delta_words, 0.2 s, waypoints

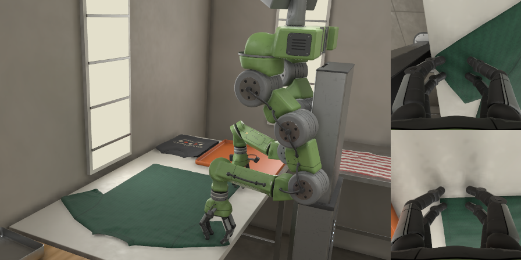R 240 760 1747, 8 100 -4, -43 0 -90, 40, tips 18 -28 147, 18 27 147, -18 27 147, -18 -27 147. L 102 762 1276, 0 100 0, -90 0 43, 40, tips 18 28 147, 18 -28 147, -18 -28 147, -18 28 147. Base. Camera 779, 1 28 96, 100 -3 0

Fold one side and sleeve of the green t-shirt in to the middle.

R down 2 close 1t500502500i500499500m500499500r500501500 L down 1 close 1t500498500i500502500m500502500r500498500 B500500500
